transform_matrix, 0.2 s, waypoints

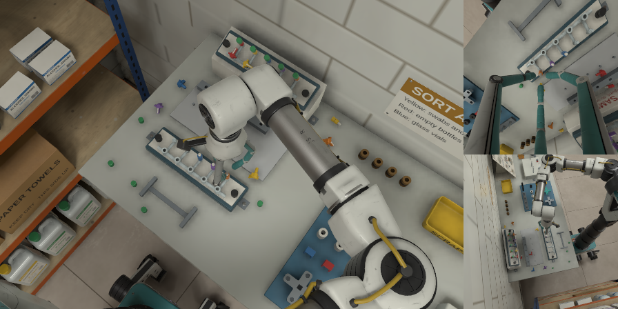R 471 -59 108, 0 0 -100, 96 27 0, 26, tips 0 -19 199, 17 10 199, -17 10 199. Base. Camera 191 -249 1006, 32 20 -92, 54 -84 0
matrix: -0.266 0.964 0.001 0.471 0.964 0.266 0.002 -0.059 0.002 0.001 -1.000 0.108; gripper: 0.026; thumb: 0.000 -0.019 0.199; index: 0.017 0.010 0.199; middle: -0.017 0.010 0.199
base: 0.000 0.000 0.000

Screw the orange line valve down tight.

matrix: -0.604 0.797 -0.001 0.471 0.797 0.604 0.003 -0.060 0.003 0.000 -1.000 0.067; gripper: 0.002; thumb: 0.000 -0.013 0.197; index: 0.008 0.005 0.197; middle: -0.008 0.005 0.197
base: 0.000 0.001 0.000
